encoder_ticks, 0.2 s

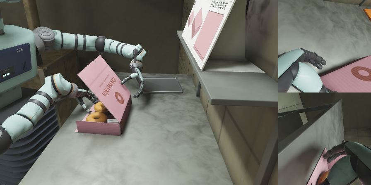R joints 58 28 -61 120 52 -74 7, 414 79 863, 57 10 -82, -11 99 4, 68, tips 10 -1 104, 16 79 105, 3 79 105. L joints 70 59 -54 79 136 -71 76, 578 143 945, -40 -83 -40, -77 7 63, 69, tips 15 1 105, 18 -80 105, 4 -81 105. Torso joints 203. Base. Camera 857 -648 1327, -26 87 -43, 96 28 0
2706,2368,1359,3416,2634,1209,2124,68,10,-1,104,16,79,105,3,79,105,2839,2717,1435,2946,3590,1238,2910,69,15,1,105,18,-80,105,4,-81,105,203,0,0,2048

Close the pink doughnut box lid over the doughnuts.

2705,2366,1355,3407,2633,1213,2120,67,18,0,104,20,78,105,3,79,105,2859,2729,1403,2980,3557,1239,2899,73,13,5,104,18,-81,105,4,-81,105,203,0,0,2048
